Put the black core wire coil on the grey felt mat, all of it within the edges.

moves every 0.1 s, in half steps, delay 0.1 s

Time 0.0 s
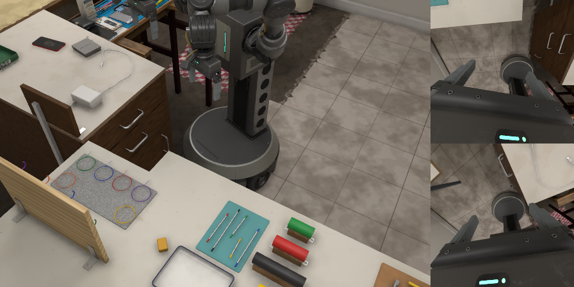C548 R433701568500600500434500575110e451642643 L488711499500600500434500575110e542649531

hold
B500500502
B500500509
B500500519
B500500528
L504500499 B500500537
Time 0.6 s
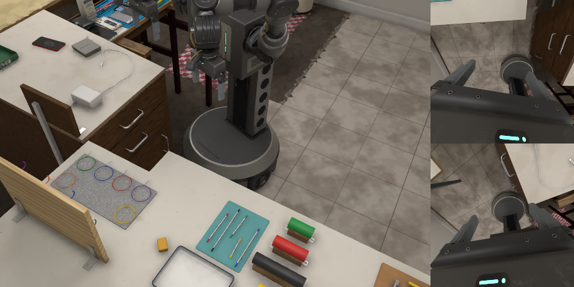C548 R435701566500600500431500573110e451642641 L493711498500600500431500573110e545649532

R502500499 B500500546
B500500553
L503500500 B500500561
R503500500 B500500567
B500500572
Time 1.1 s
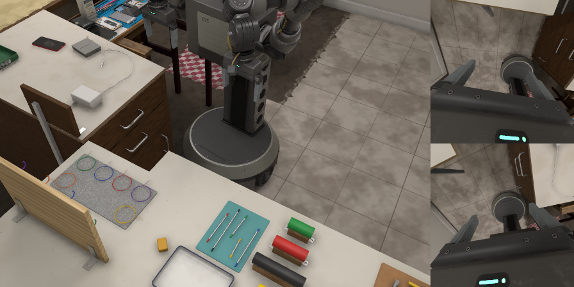C548 R451701551500600500419500559110e452642629 L521711495500600500419500559110e564649538

R503498500 B500500577
B500500581
B500500584
B500500584
R500500500 L501498502 B500500586
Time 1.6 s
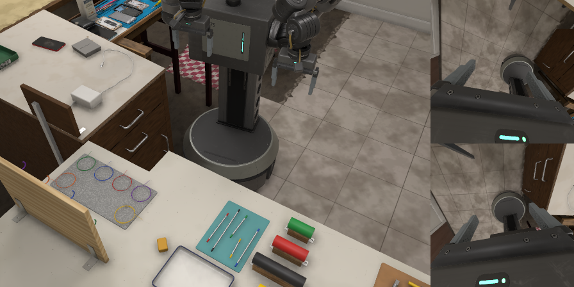C548 R481701536500600500406500533110e459642611 L563711502500600500406500533110e592649555

B500500585
B500500583
B500500581
B500500577
B500500573
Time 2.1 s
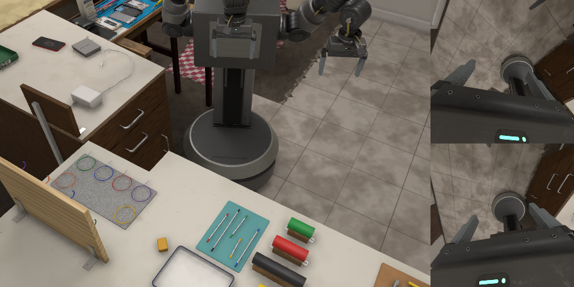C548 R515701530500600500400500504110e472642595 L603711522500600500400500504110e615649581

R498500501 B500500566
L497500500 B500500560
B500500552
B500500544
R497500500 L499500498 B500500535
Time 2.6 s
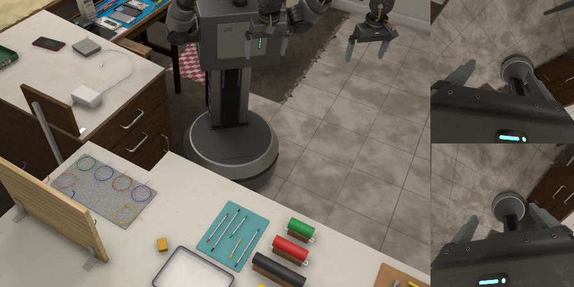C548 R540701532500600500402500481110e485642586 L628711544500600500402500482110e627649605

B500500527
L498500497 B500500518
R496500498 L496498498
B503500498
B511500489
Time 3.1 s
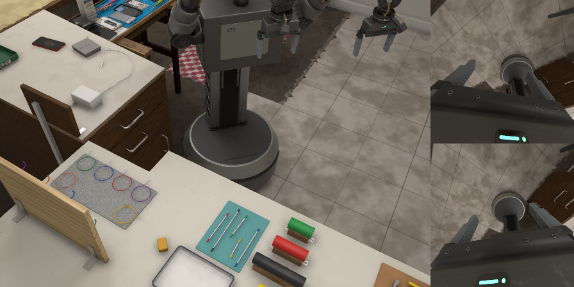C548 R548701534500600500403500474110e490642583 L635711551500600500403500475110e630649615

B520500479
L501504492 B529499470
L500504490 B538499461
R498500497 B546498453
B553497446
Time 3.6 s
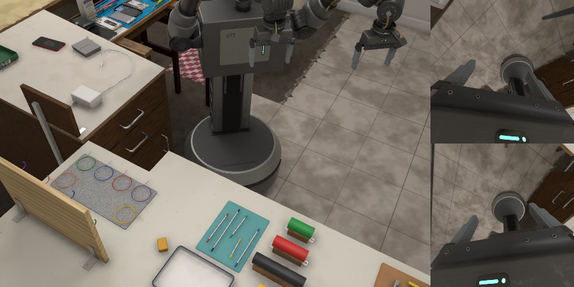C548 R540701518500600500401500484110e487642574 L628711527500600500401500484110e630649594

B559497440
L496500498 B565496436
R498502497 B568496431
B571495429
B572495428
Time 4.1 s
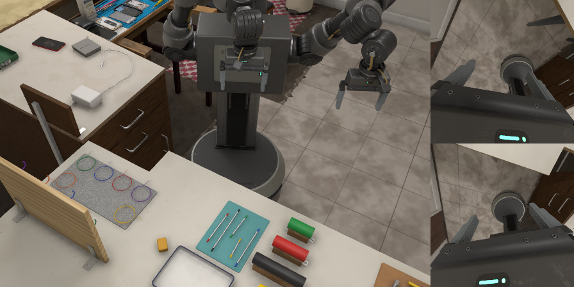C548 R515701484500600500400500507110e477642552 L603711472500600500400500507110e620649539

B573495427
B572495429
B570495430
B566496434
B561496439
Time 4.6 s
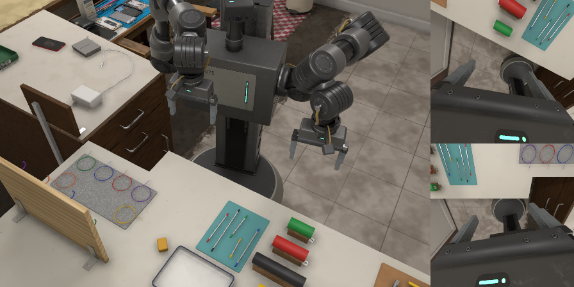C548 R477701453500600500406500533110e459642529 L559711419500600500406500533110e594649479

B555497444
B549497450
B542498459
R502498503 L502498503 B534498467
B525499476
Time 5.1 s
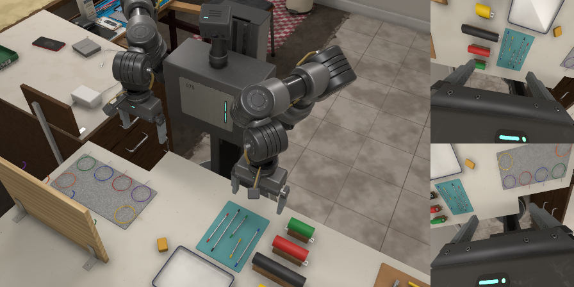C548 R447701438500600500413500550110e442642515 L521711389500600500413500550110e564649440

L505498504 B516499485
R505496504
L505498504
R505498504
hold
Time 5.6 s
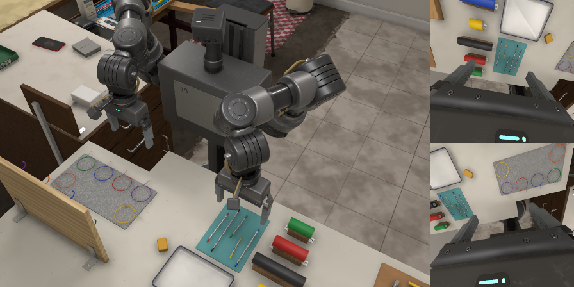C548 R441701436500600500415500553110e437642512 L514711384500600500415500553110e556649431

hold
hold
hold
hold
hold
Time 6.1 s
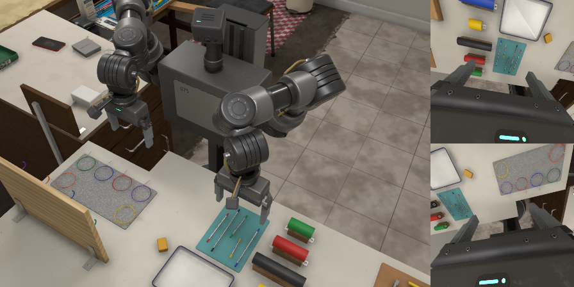C548 R441701436500600500415500553110e437642512 L513711384500600500415500553110e556649431

L500500500
hold
R497502500498500501482 B500500500
R489514496491500504500
R476530488484500509500
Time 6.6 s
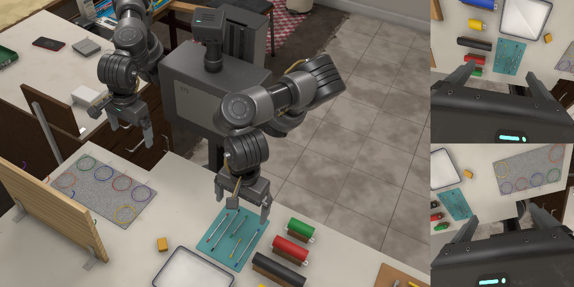C548 R441701436500600499415500553104e437642512 L513711384500600500415500553110e556649431

R464548482477500515500
R455556477471500517500
R452560476467500520500e471494515
R451560475466498518500e458500507
R449562476466498521500e448506497
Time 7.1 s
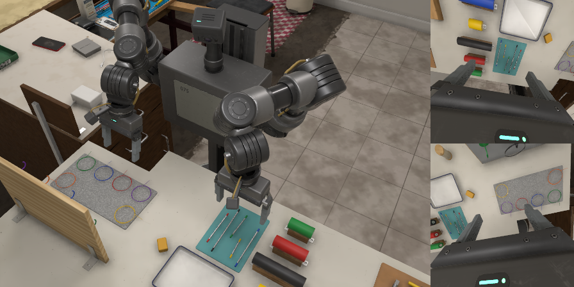C548 R431714431486597478415500553092e433640516 L513711384500600500415500553110e556649431

R448560475466500521500e443512488
R451560475466500521500e440516478
R451558475467500520500e441524469
R451560475466500521500e440532461
R451558475466500521500e445538454
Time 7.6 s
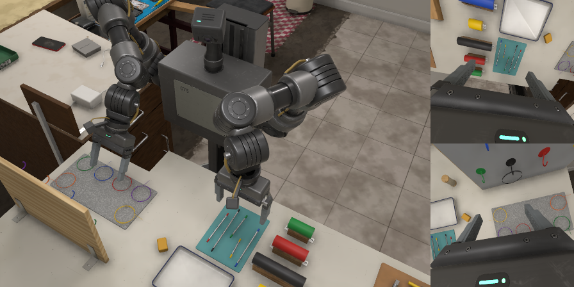C548 R418729425471583452415500553092e420643512 L513711384500600500415500553110e556649431

R452558476466498521500e464538452
R451558479466498521500e480538447
R454556480467500520500e480548437
R456554478467500520500e481558429
R457550480471500517500e482564431
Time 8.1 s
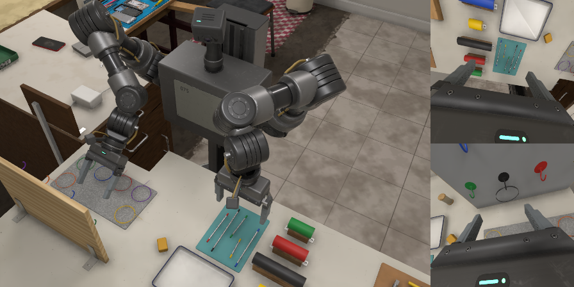C548 R407743419458560432415500552092e410653500 L513711384500600500415500553110e556649431

R462544484474500515500e486564435
R474532489481500512500e487554450
R484520492486500508500e492540466
R492510496e497522482
R497504500497500502500
